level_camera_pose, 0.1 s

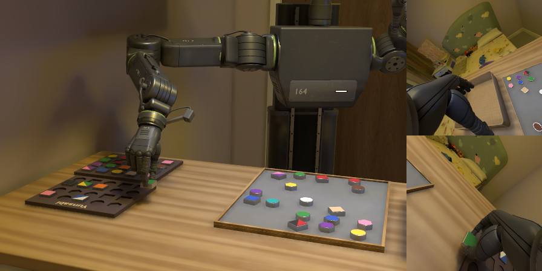R -117 360 1117, 0 100 1, -29 1 -96, 14, tips 13 21 105, 12 57 106, 5 37 55, -8 35 50, -18 34 45. L 422 42 1145, 0 100 0, -5 0 100, 81, tips 13 10 103, 18 -89 104, 3 -90 105, -11 -90 102, -24 -88 86. Base. Camera 415, 0 23 97, 100 -1 0
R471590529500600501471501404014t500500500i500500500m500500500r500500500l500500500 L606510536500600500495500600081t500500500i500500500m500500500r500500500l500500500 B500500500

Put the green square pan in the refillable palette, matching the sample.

R459592529500600500467500405000t500506498i501493498m500500501
